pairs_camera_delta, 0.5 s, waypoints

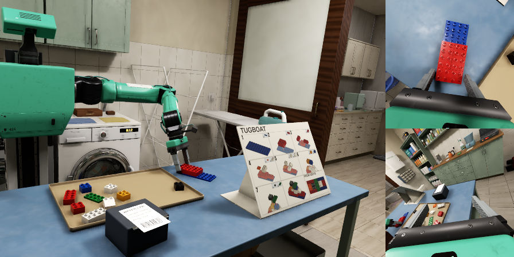R -558 21 695, 87 41 -29, -47 45 -76, 110. L -43 162 1221, 23 97 3, -45 14 -88, 74. Base. Camera 431, 8 -98 -20

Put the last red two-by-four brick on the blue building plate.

R: position x=-1 y=+0 z=+0 rotation rx=-0.1 ry=+0.0 rz=-0.1 | L: position x=+0 y=-23 z=-6 rotation rx=+0.0 ry=+0.2 rz=+0.2 | base forward=+0 left=+0 turn_left=+0.0
